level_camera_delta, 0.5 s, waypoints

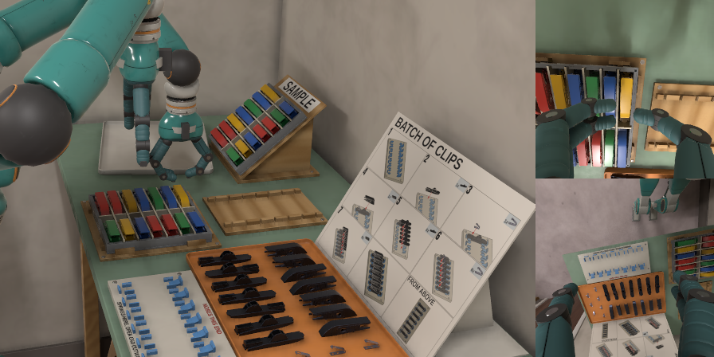R -166 432 1132, 0 100 0, -20 0 98, 126, tips 0 -75 146, 12 74 147, -12 74 147. L -144 677 1545, 0 100 0, 94 0 33, 20, tips 0 19 130, 12 -18 131, -12 -18 131. Base. Camera 1545, 2 40 92, 100 -5 0

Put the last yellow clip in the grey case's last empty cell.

R500500500i500500500 L486478482500500500546t500525512i500472515m500472515
